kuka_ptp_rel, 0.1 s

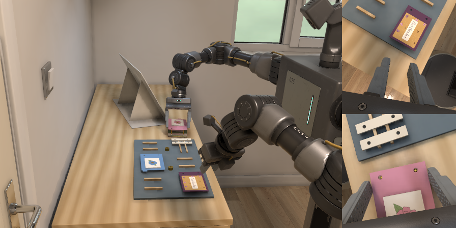R joints 92 69 -98 107 -64 18 -130, 471 -370 868, 7 47 -88, 99 -15 0, 84. L joints 87 51 -70 122 -71 10 -90, 482 179 976, 14 -55 -82, -97 -26 1, 28. Torso joints 658. Base. Camera 747 1015 1483, -16 -91 -37, -99 16 4

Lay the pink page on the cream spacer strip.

R: PTP_REL {A1 -0.31, A2 -0.02, A3 -0.07, A4 -0.07, A5 0.27, A6 -0.18, A7 -0.13}
R: GRIP(79.4)
